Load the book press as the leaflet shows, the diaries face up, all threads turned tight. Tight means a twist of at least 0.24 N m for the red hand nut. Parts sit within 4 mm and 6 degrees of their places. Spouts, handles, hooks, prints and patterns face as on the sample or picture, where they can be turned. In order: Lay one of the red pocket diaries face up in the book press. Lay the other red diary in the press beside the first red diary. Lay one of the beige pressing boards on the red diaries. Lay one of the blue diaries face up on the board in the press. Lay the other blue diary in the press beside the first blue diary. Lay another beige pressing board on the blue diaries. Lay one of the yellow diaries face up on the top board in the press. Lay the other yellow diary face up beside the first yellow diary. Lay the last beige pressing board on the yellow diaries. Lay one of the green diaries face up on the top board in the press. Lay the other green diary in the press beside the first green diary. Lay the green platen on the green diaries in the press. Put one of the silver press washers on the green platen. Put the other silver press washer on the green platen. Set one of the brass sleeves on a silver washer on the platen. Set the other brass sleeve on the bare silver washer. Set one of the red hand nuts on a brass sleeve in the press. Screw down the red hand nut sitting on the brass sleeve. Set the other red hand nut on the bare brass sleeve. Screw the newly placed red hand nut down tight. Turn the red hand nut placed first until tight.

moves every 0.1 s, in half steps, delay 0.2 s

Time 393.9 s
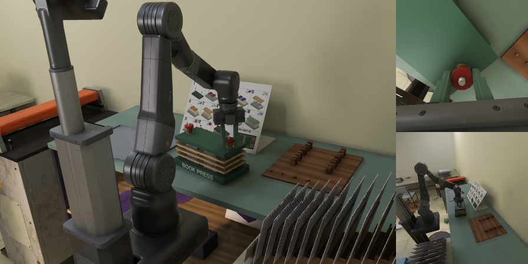C522 R522655592500600500600500502033e473535543

R499498498500530500500
R499500498500492500490
R499500498500482500490
R499500498500494500490
hold
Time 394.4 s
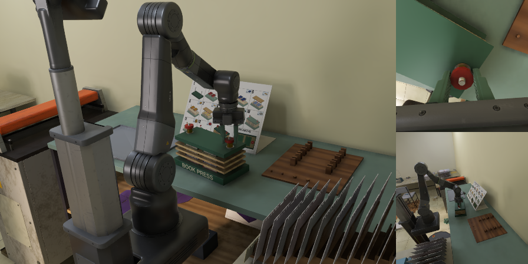C522 R522655592500600500599500485034e473535543

hold
R499500498500508500500
R499500498500516500500
R499500498500512500500
hold
hold
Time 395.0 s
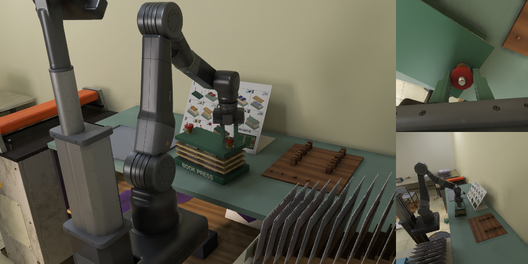C522 R522655592500600500598500481034e473535543

R500498500500504500511
hold
hold
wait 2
R499500498
hold
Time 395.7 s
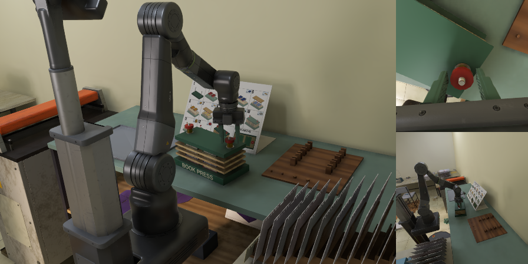C522 R522655592500600500598500479045e473535543

hold
hold
R499486498
R497468499
R494450505500496500500
R486442513500488500503
